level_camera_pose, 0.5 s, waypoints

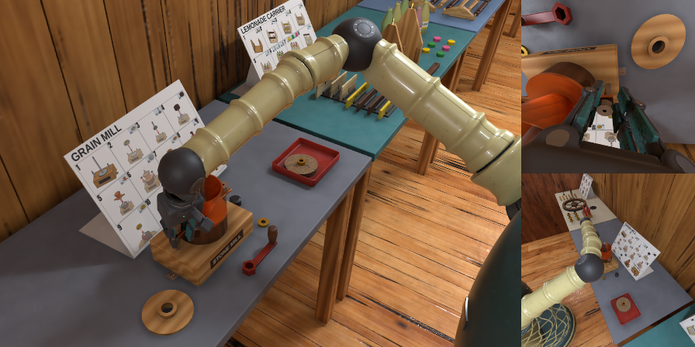R -180 758 722, -16 95 26, -84 1 -55, 26. Base. Camera 903, 0 63 77, 100 0 0
R455690430484595526416501445026 B500500500

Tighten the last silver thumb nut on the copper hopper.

R452690430503595531400501506000
